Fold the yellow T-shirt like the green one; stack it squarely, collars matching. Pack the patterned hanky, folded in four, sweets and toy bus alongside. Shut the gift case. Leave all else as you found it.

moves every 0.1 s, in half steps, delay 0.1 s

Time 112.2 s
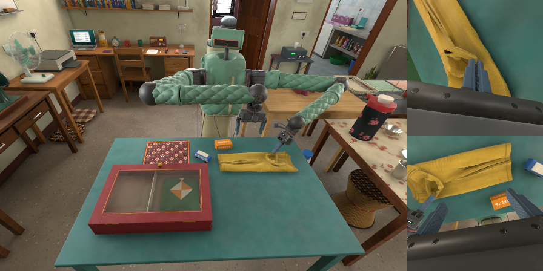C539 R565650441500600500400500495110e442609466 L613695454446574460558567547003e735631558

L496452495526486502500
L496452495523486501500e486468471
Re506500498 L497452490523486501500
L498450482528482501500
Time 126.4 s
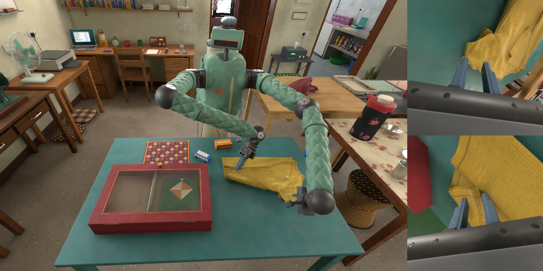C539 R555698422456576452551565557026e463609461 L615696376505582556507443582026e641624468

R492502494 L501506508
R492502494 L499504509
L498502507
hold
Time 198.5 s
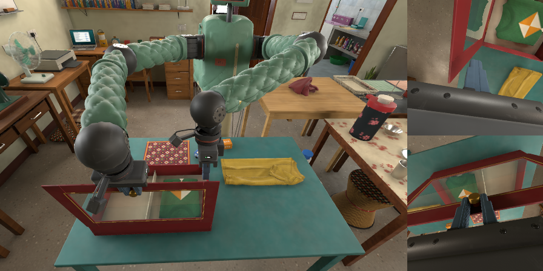C539 R459613326499597522400500495021e428559439 L509614341501599485495515599000e601544438

hold
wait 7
R501496504500500500510
R501496504500500500503
R501496504
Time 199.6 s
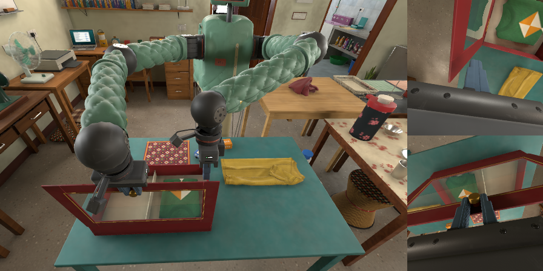C539 R459613326499597522400500495027e428559439 L509614341501599485495515599000e601544438

R503496503500500500497
R504494505500500500508
hold
R501496504
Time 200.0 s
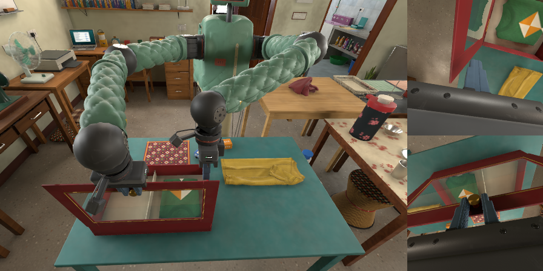C539 R459613326499597522400500495033e428559439 L509614341501599485495515599000e601544438

hold
R503496503498500501503
hold
hold
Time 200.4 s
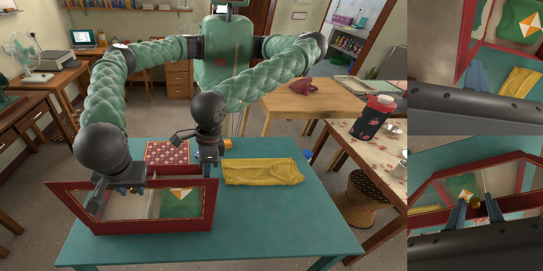C539 R459613326499598522400500495036e428559439 L509614341501599485495515599000e601544438

L503496503
hold
hold
hold
hold
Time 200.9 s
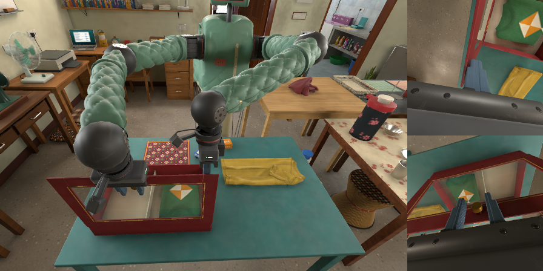C539 R459613326499598522400500495036e428559439 L509614341501599485495515599000e601544438

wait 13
R503464501498500501500
R503432497494500500500
R504412494489500499500
R503422501489500499505
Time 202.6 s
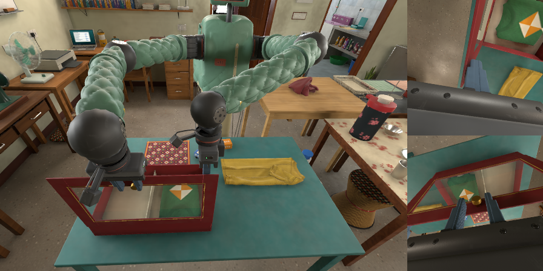C539 R459605325499598519400500495036e428556440 L509614340501599485495515599000e601544438

R497446528490500501500
R490478558492500501505e448492528
R482490575492500501500
R485492576491500499505
